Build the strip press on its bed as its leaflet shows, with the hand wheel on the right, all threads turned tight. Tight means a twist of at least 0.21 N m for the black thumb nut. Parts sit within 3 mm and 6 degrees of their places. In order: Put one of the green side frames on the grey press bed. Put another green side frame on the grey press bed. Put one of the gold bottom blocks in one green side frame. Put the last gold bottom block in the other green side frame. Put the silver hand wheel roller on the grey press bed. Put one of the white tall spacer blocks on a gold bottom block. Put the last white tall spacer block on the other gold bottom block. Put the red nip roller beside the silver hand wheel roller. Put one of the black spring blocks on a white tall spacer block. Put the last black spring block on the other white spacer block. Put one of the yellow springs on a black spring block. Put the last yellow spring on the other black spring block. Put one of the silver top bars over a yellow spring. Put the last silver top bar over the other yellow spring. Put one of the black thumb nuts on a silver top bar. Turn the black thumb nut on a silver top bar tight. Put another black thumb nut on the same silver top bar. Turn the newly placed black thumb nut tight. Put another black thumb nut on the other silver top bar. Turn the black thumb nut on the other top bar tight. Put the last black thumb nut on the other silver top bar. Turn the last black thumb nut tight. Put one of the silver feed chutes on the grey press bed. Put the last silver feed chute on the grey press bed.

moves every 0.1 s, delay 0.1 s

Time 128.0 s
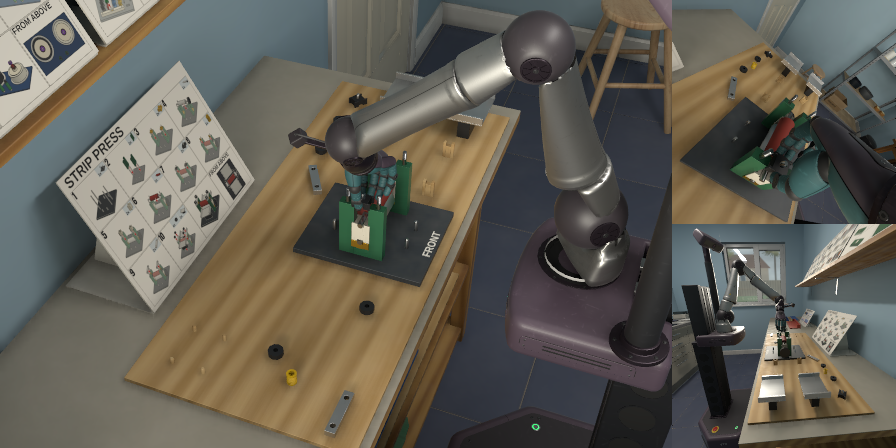C541 R513765579501600500535500594023t515526624i521564626m505564625r487558622l473560609e570657528

hold
Rt500505499m500498500
Rt500507499
Ri500496499
Rm500497499
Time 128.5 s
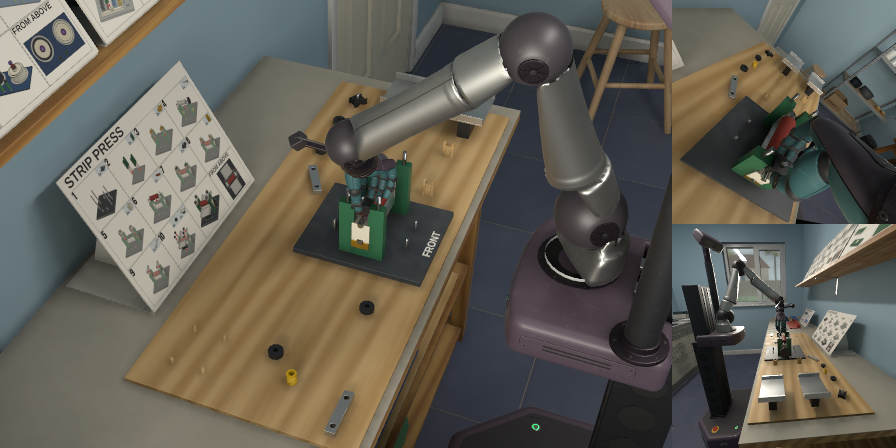C541 R513766579501600500535500594024t515526624i521564625m505564626r487558622l473560609e569658528

R501503501t501505499i500497500
R501510501499500499500
R502513502t500502500i500499500m500499500
R502512503t499500500i500500499m500501500
R502507503501500500500t500498500i500502499m500503500r500502500l500502500
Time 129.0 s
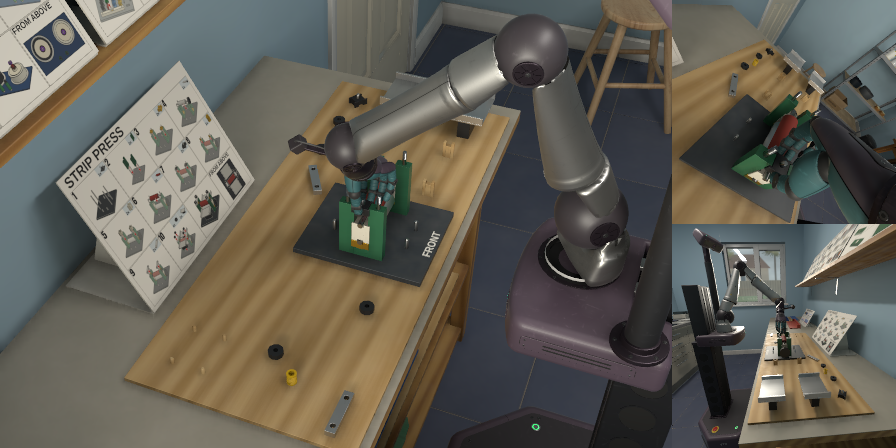C541 R513769579502600499535500594024t515526625i521565626m504564626r487559622l473560609e567659528

R502503503504500499500i500502500l500503500
R502502502508500497500i500502500
R501503499513500495500
R501504497518500493500m500503501
R500505496521500492500
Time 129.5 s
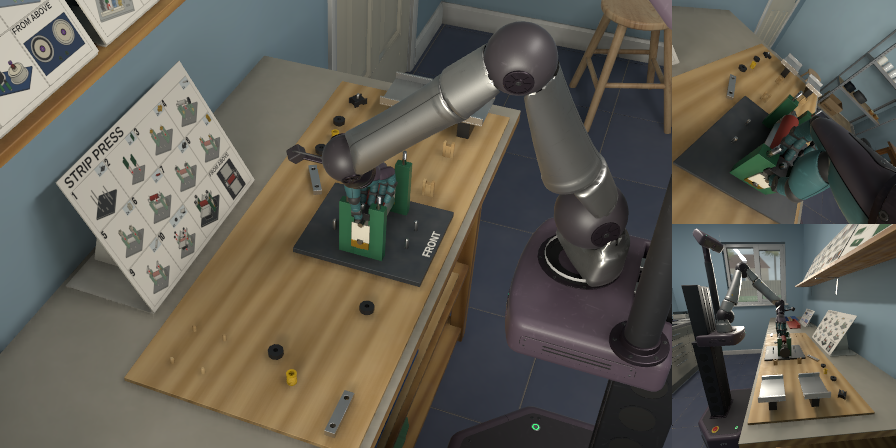C541 R513771580505600507535492593029t515522625i521567625m505564625r487561622l473563609e563661525

R500505497520500493500m500504501
R500504498517500494500m500504502e479518480
R501503499512500496500t500502499m500505502
hold
Rm500505502
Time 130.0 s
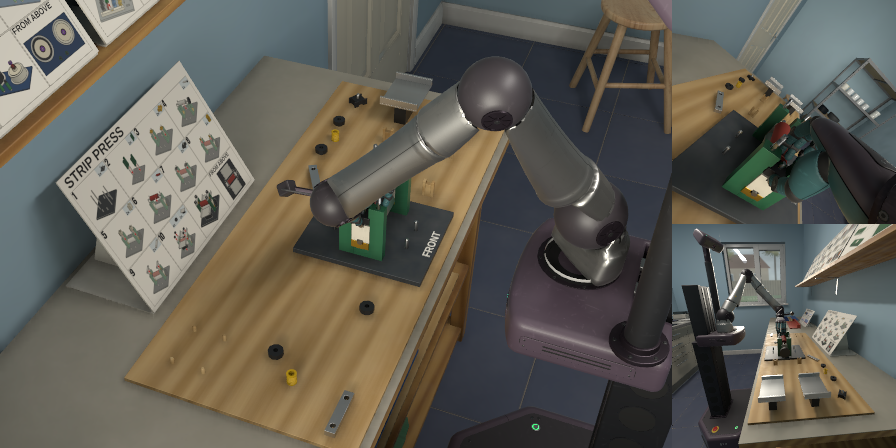C541 R513772579515593532532465588029t515522625i521567625m505565625r487561622l473563609e554668515

Rt499502500
Rt500505500i500499500m499501501l500501500
Rt501509499i500496499m499499500
Rt501508499i500498500m500501500r500502500l500502500
Rt500501499i500504500m500506500r500508500l499506501
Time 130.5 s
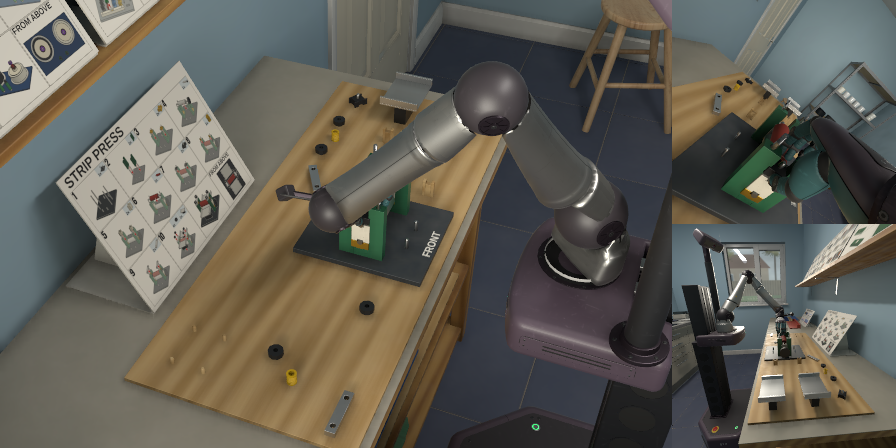C541 R513772579515593535532462587027t515524624i521566625m504565625r487561622l473564609e554669515

Rt500494500i500512501m500509501r500515500l499512501
Rt500491500i500513500m500510500r501512500l500513500
Rt500491500m500509500r500510499l501510499
Rt500493500
Rt500497500l500502500
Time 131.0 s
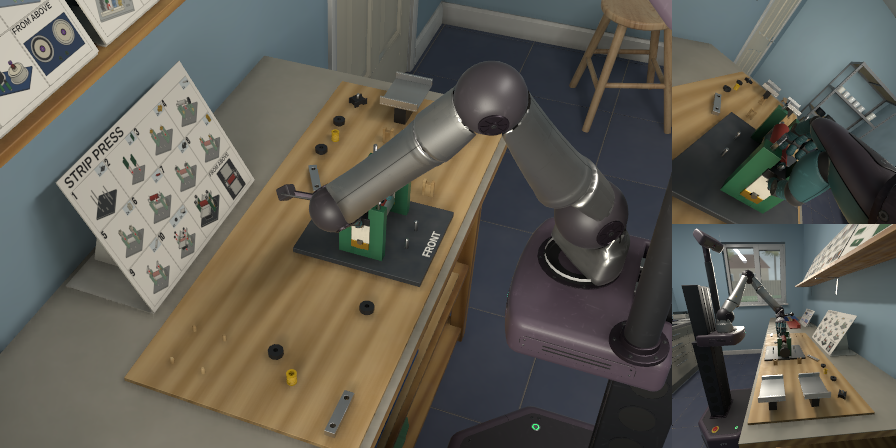C541 R513772579515593534532462587045t515517624i521577625m504575625r488576622l473579609e553669515

Rt501500500r500501500
Rt500502500
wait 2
R501488501
R501475501t500504500i500496500m500496500r500497500l500497500
R501458506499499501500t500507499m500499500
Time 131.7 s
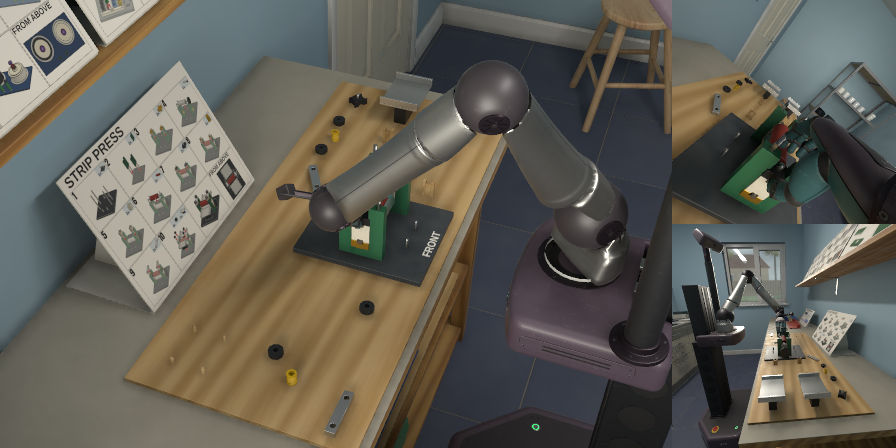C541 R513771579515593534532462587048t515515624i521578625m504578625r487579621l473581609e554669515

R502449514499497501500t500503500m500497500r500497500
R502454532498494501500t501508499i500496500m500498500l500499500
R502469550496491501500t500498500i499500500m500501500
R502489563495489501500i500501500m500500501
R502504568495487502500t500496501
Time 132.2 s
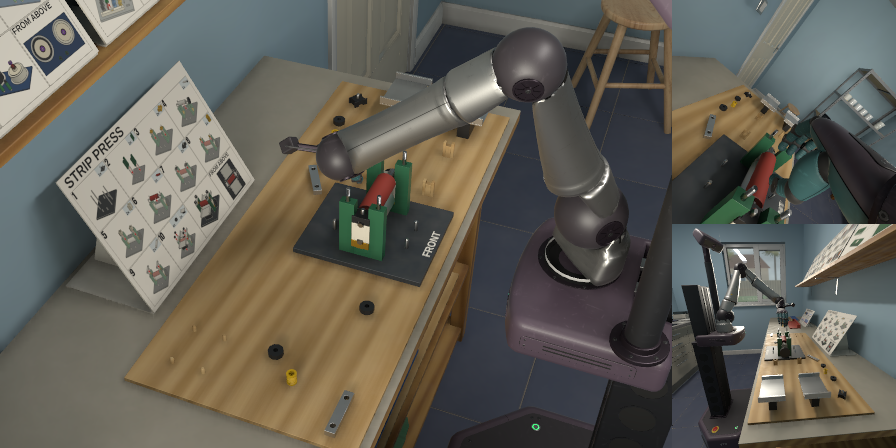C541 R513754591512594532526466590038t515522624i521574625m504576625r487575621l473578609e566660521

R502513569495487502500m500499500
R503517570495487502500
R503518570495487501500
R503518570495487502500
R502518570495487501500
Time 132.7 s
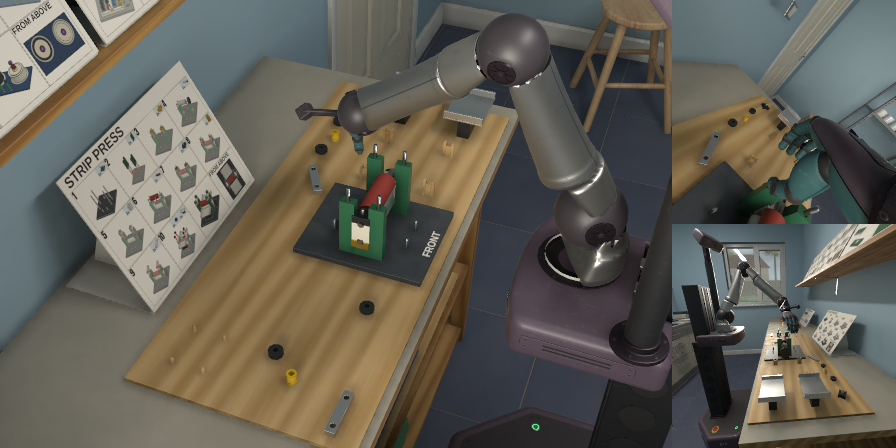C541 R513760623504597525507475597041t515519625i521575625m504575625r487575621l473578609e561661535

R502518570494487501500
R501518570494487501500
R502518570494487501500
R501518570495487501500
R501519570495487500500
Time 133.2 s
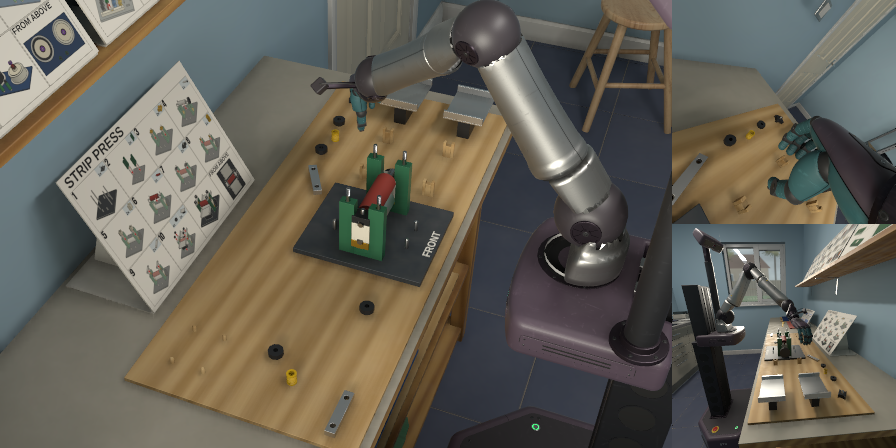C541 R513768652500599516488484598041t515519625i521575625m504575625r487575621l473578609e557667558

R501519570495487500500
R501519570494487500500e535528584
R501518570494487500500
R501517570494487500500
R500517570495487500500
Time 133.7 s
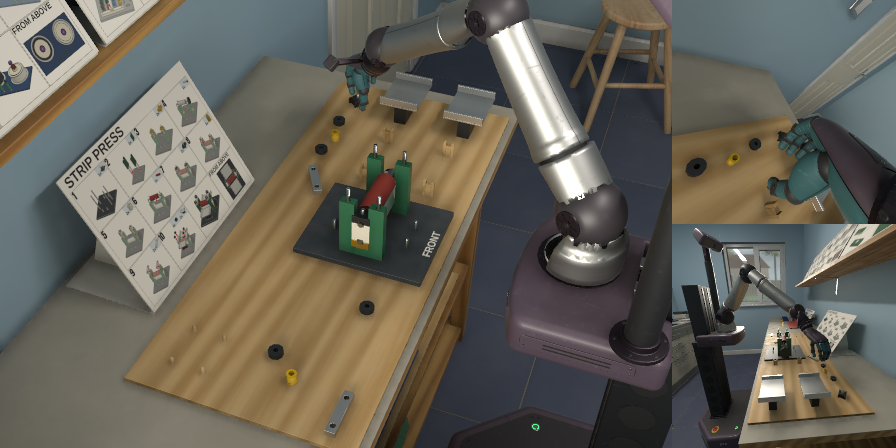C541 R513776682500600508469493595041t515519625i521575625m504575625r487575621l473578609e570680592

R500517569495487500500
R501517563495488500500
R501517556496490500500
R502519542497492500500
R502522526
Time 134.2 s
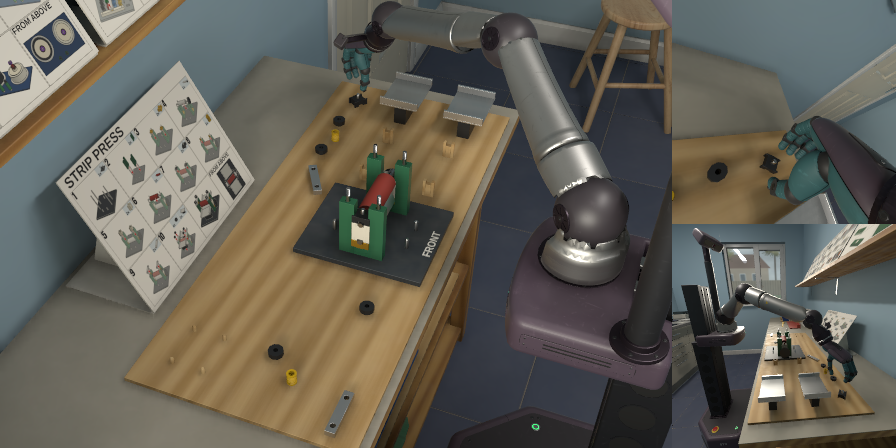C541 R513783707501600501454499589041t515519625i521575625m504575625r487575621l473578609e578704612

R502520512
hold
R500504500
R500500499500500500500
R500500498
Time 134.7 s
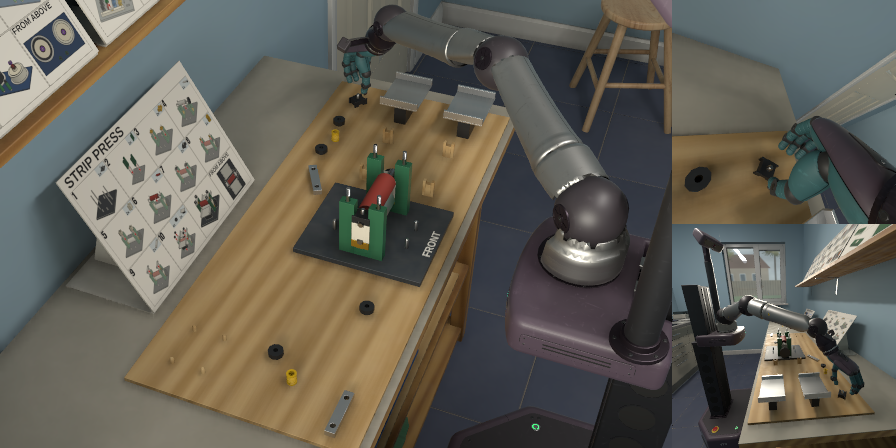C541 R514789712501600500452500588041t515519625i521575625m504575625r487575621l473578609e576718616

hold
hold
R500504498500497501500
R500510496500495501500
R500516496500495501500
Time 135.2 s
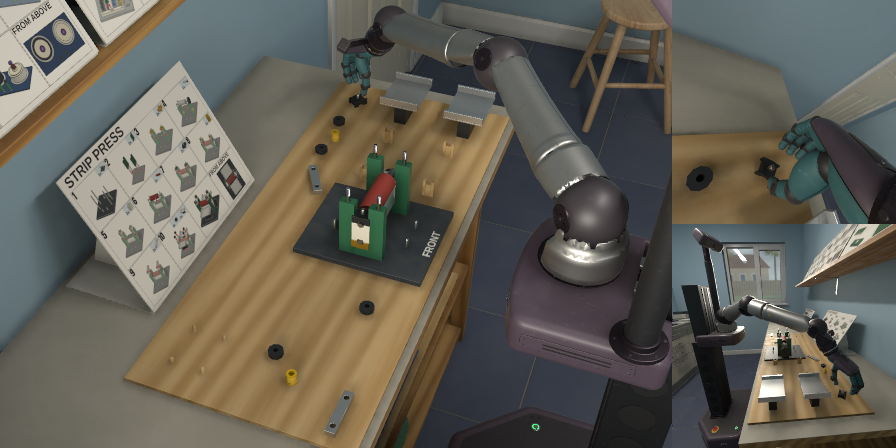C541 R513790711500600500450500587041t515519625i521575625m504575625r487575621l473578609e576718616

R501518497
R501518498
R501516499
R500509499
R500504499
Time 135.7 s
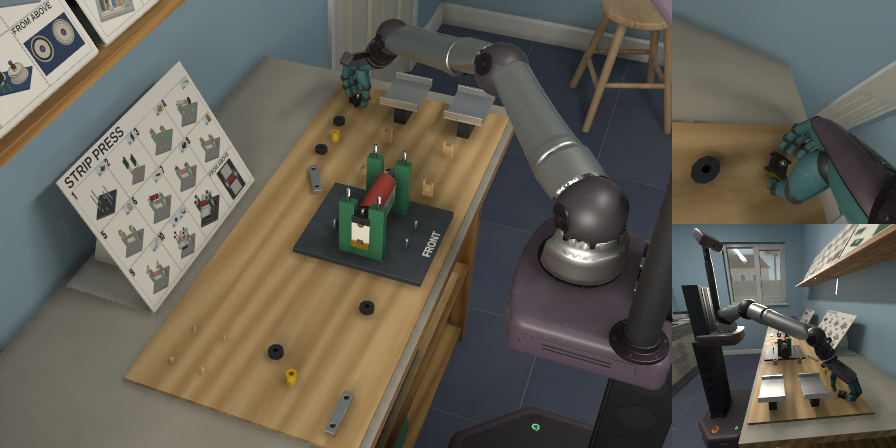C541 R513798711500600500447500585041t515519625i521575625m504575625r487575621l473578609e577722617

hold
Rt500506500i500495500m500494500r500494500l500495500
Rt500503500i500499500m500499500l500494500
Rt501514497i499494499m500497499r500495500l500494500
Rt500505500i500496500m500495500r500495500l500495500
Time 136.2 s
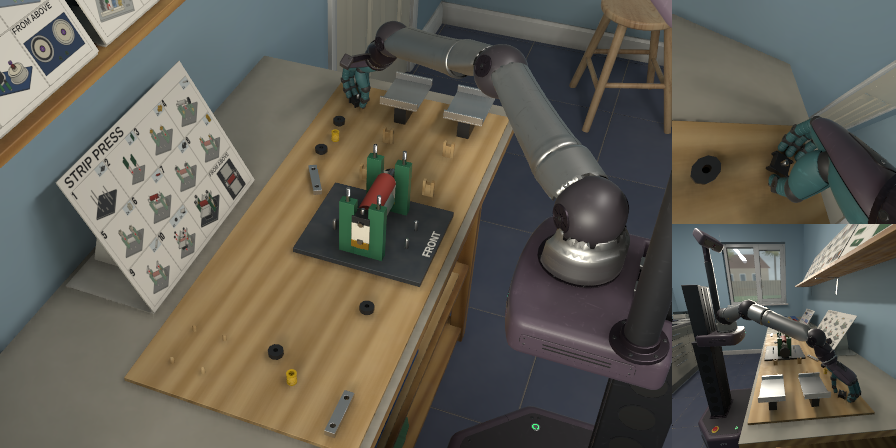C541 R513798711500600500448500585035t515522625i521572625m504572625r487570621l473573609e577723617

Rm500496500r500495500l500495500
Rt499500501i500497501m500496501
Ri499500500m500499500
Rt501514496i500493498m500496499r500498500l500498500
Rt502525491i500488496m500493497
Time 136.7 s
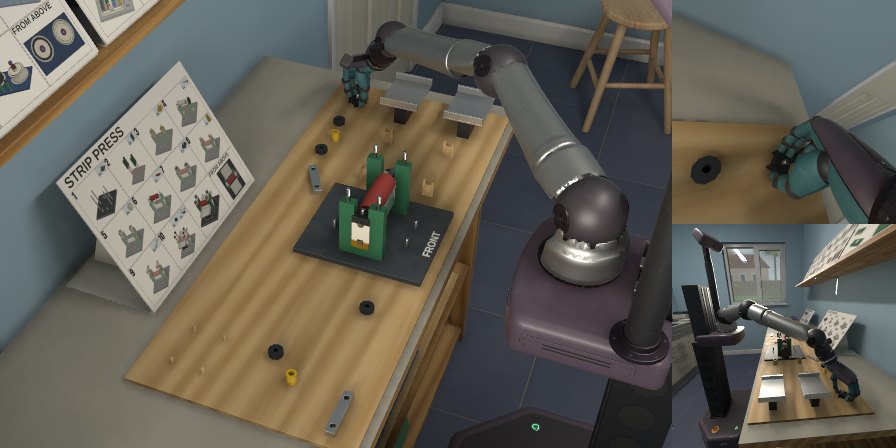C541 R513798711500600500448500585024t515529624i521568625m504568625r487565621l473567609e577723617

Rt502525491i500487496
Rt502522492m500492497r500499500l500498500
Rt502520493r500499500
Rt502519494i499488497
Rt502518494
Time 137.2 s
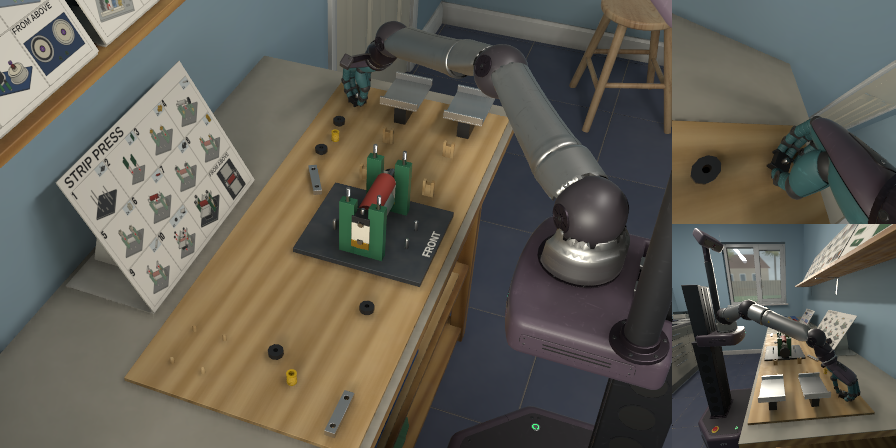C541 R513799711500600500448500585022t515531623i521568625m504568625r487563621l473564609e577723617

Rt501516495i500489497m500493498
Rt501515495
R501498498t501514496i500490498
Rm501494498
R501498498t501513496i499491498
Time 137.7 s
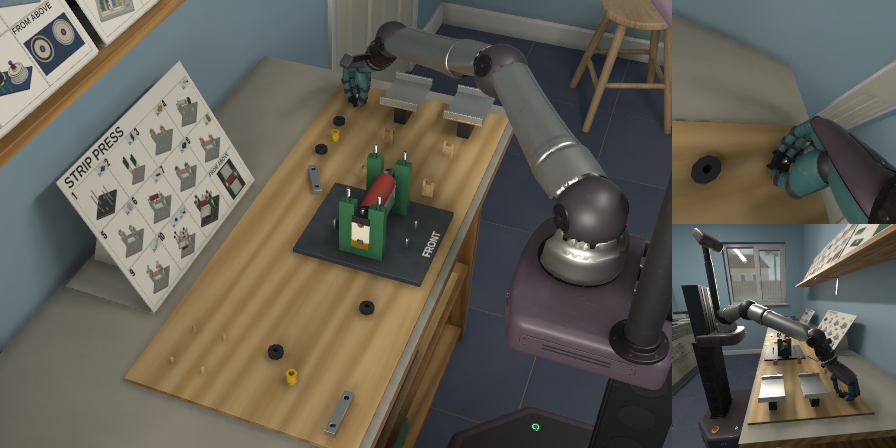C541 R513798711500600500448500585022t515530624i521567625m504567625r487563621l473564609e577722617

Rt501513496
Rt501512497i500492498
R500498499t501511497i500493498m500495499
hold
R500493498
R500483498
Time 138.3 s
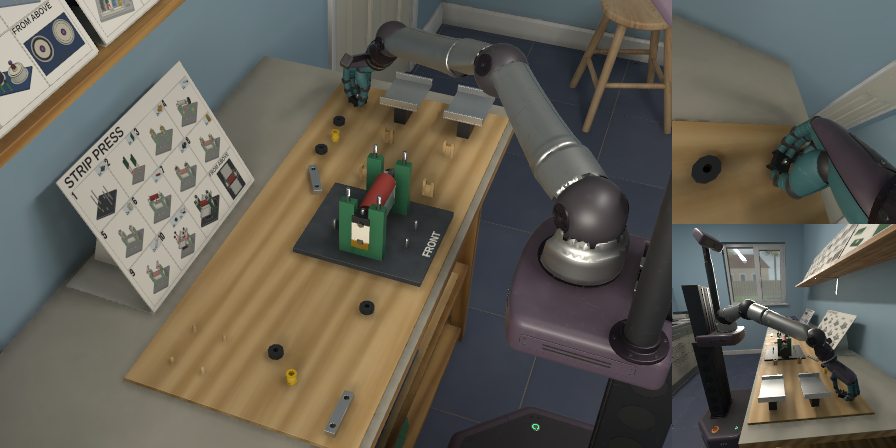C541 R513798711500600500448500585022t516530624i521567625m504567626r487563621l473564609e577722617

R501470492500502500500t501511497
R503459483500504500500
R504457468500508499500e509438481
R506462454501512499500e504428471
R507470443500514500500e496427460
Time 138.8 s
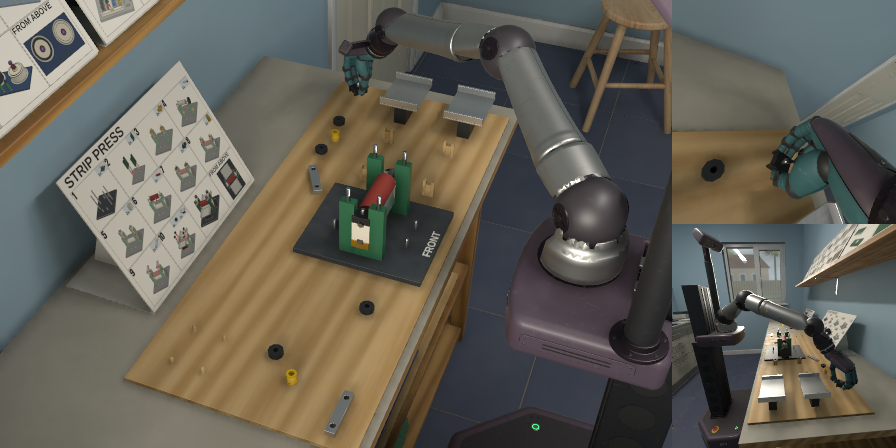C541 R513787706500600500451500587022t516530624i521567625m504567626r487563621l473564609e579709614

R509475438500516500500e487431452
R510477437500516500500e483440447
R510478437500517499500e481448444
R509478437500517499500
R509478437500517499500
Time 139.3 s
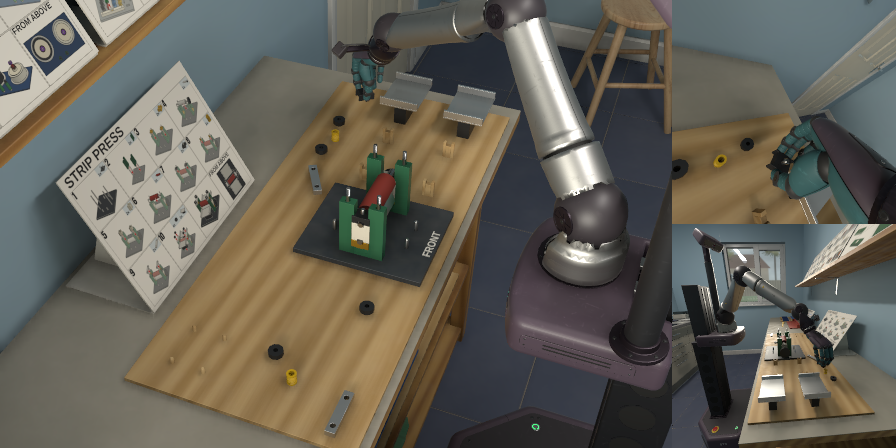C541 R517774678500600501475499597022t516530624i521567625m504567626r487563621l473564609e573676589

R509477438500516499500
R509478438500516500500
R508478438500516500500
R508478437499516499500
R507478437499516499500e511479457
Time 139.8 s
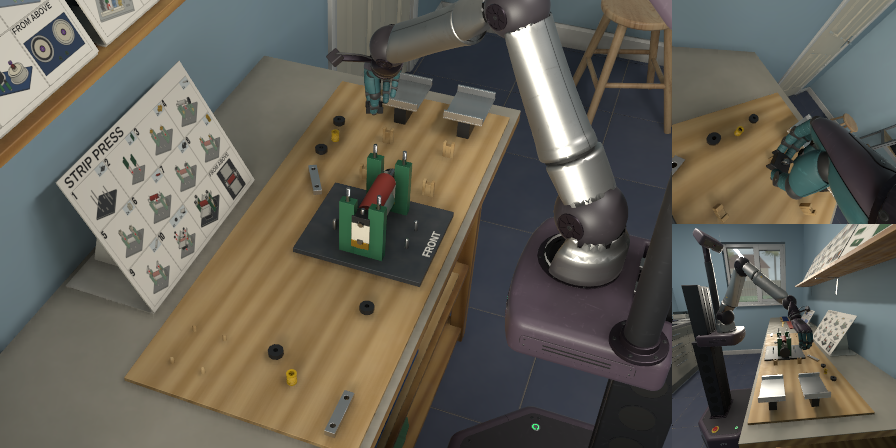C541 R521766655499600502497498600022t516530624i521567625m504567626r487563621l473564609e570664569

R508478437499516499500e515482462
R508478438500517499500e517484465
R508478438500517499500t500510498i500494499m500495498
R507481440500516499500
R507485444499514499500
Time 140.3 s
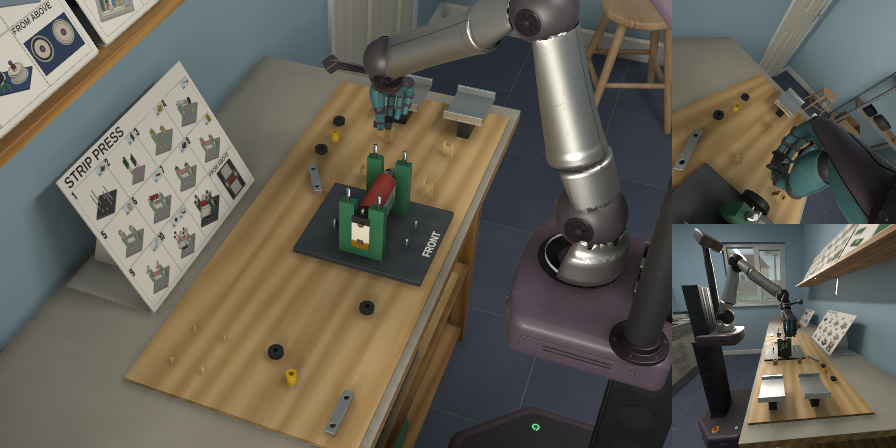C541 R524756625500600502524498597023t516529624i521567625m504567625r487563621l473564609e579655549

R505497456499511499500
R503513473499507499500t500509497i500495498m500496498
R501525488t500508498i500496499
R500528496m500497499
R500522499t501510497i499495499m500496499
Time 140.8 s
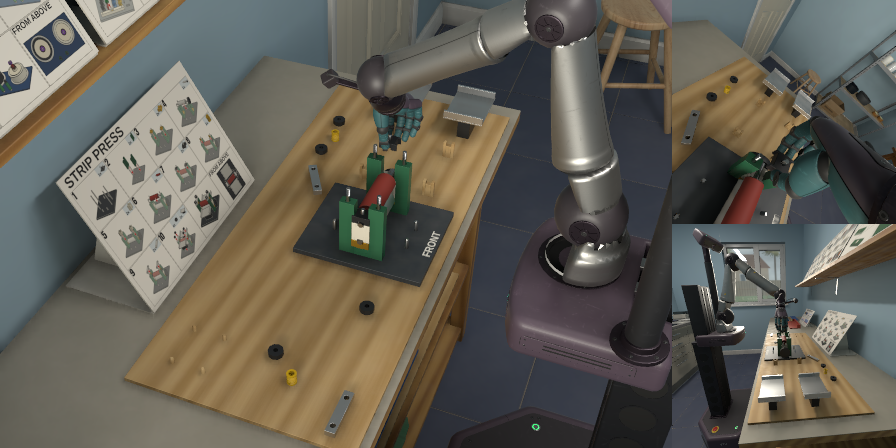C541 R526757611501600501536498593023t515529624i521567625m504567625r487563621l473564609e579654546

R501512500t501512497i499494499
Rt501513496i500493498m500494498r500499500l500499500
Rt501512497i500492498
hold
hold
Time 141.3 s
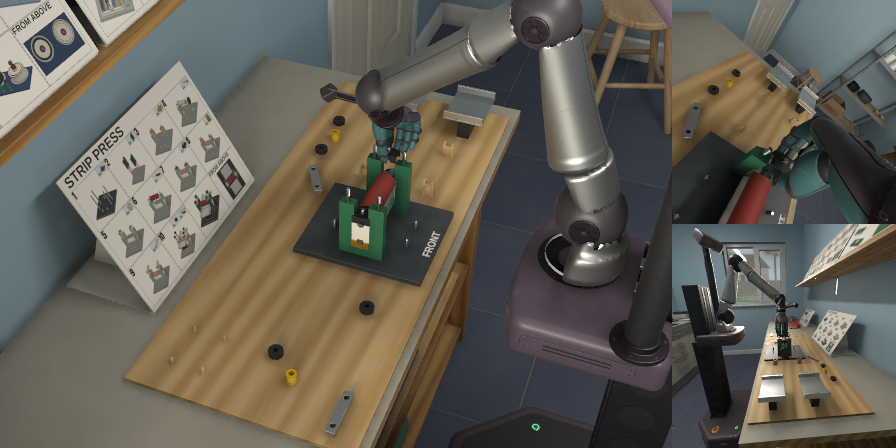C541 R526763611501600501536499593022t516530624i521567625m504567625r487562621l473564609e576656547

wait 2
R501500501
Rt500511497i500493498m501495498
hold
Ri500494499
Rm500495499
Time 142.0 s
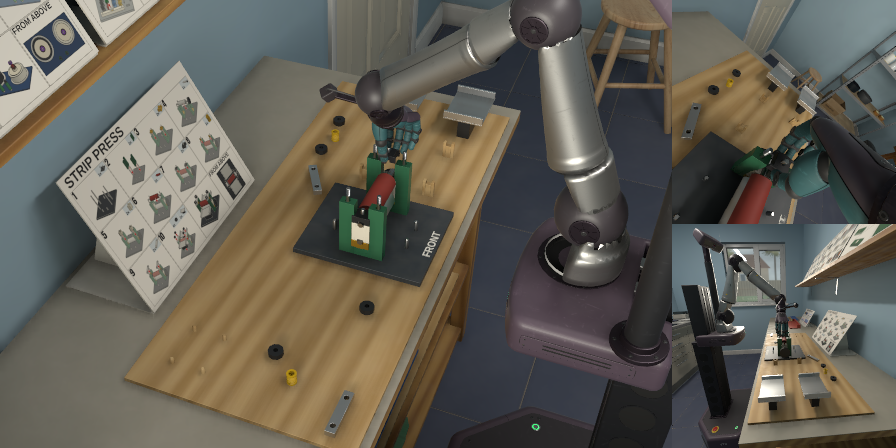C541 R526763611501600501536499593022t516529624i521567625m505566625r487562621l473563609e576656547

Rt500512497
R502500500
R503501500500500501500t500510497
R504501501501500502500m500495498
Rt500508498
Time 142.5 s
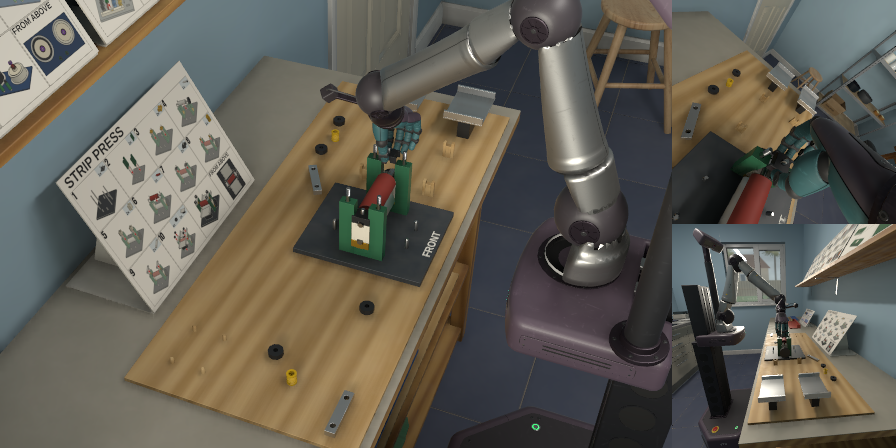C541 R526764611501600501536499593023t515529624i521567626m504567626r487562621l473563609e576656547

Ri500495498
Rt500509498
Ri500495499m500496499
R501500500t501512497i500494499
Rt501513497
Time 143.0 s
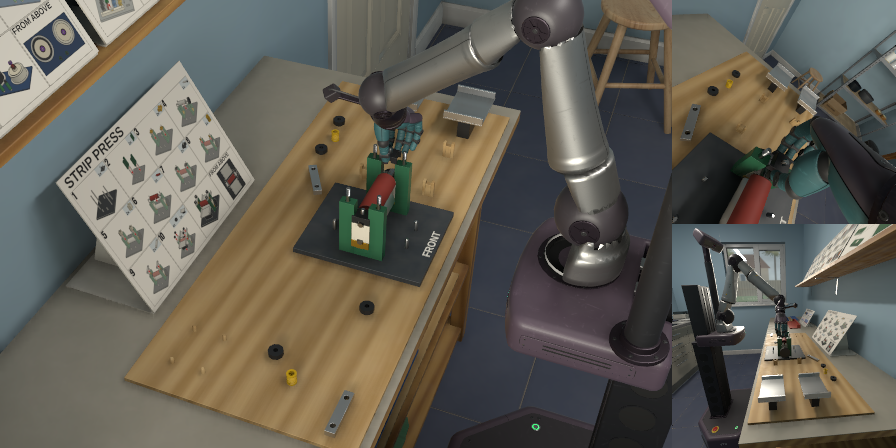C541 R526764611500600502536498593023t515529624i521567625m504567625r487562621l473563609e576655547

R501502500i499493498m500495498r500499500
R500505500t500511497
R500507500t500510497i499494498
R501507500i500494499
Rt500510498i500495499
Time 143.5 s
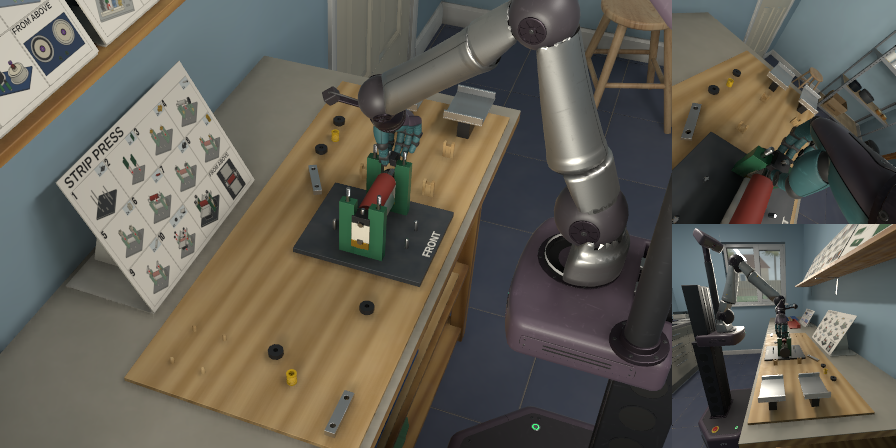C541 R526766612500600502536498593023t515529624i520567625m504566625r487561621l473563609e575656547

Ri500494499
R501500500
hold
R501500500499500500500t500509498i500495499m501496499
Rt500508498i500496499
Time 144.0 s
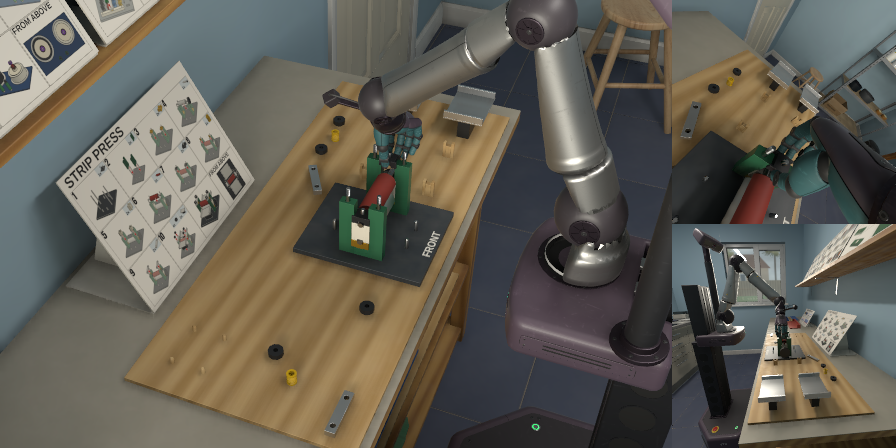C541 R526767612500600502536498593023t515529625i520567625m504566625r487561621l473563609e574656548

Rt500507498m500497499
R501499500t500506498i500497499
R501500500
R501506500
R501512500501499500500
